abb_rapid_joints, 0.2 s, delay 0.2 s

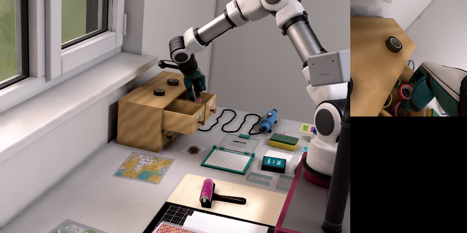R joints 44 44 33 94 -68 71 107, 796 -436 144, -24 1 -97, -2 -100 0, 23, tips 15 20 124, 15 72 125, 6 45 63, -10 43 56. Camera 240 1503 831, 29 -89 -35, -94 -33 7
MoveAbsJ [43.8,44.2,33.0,93.7,-68.4,70.7,106.9], vmax, fine, tool0;
g_MoveTo 23.2;
Set_thumb [14.7,20.4,124.3];
Set_index [14.6,72.1,125.5];
Set_middle [6.3,45.1,63.0];
Set_ring [-10.1,42.8,55.9];

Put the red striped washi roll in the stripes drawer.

MoveAbsJ [42.9,46.1,31.7,93.7,-69.8,68.5,109.5], vmax, fine, tool0;
g_MoveTo 7.8;
Set_thumb [15.2,31.4,122.3];
Set_index [16.3,60.6,123.3];
Set_middle [6.3,44.3,63.6];
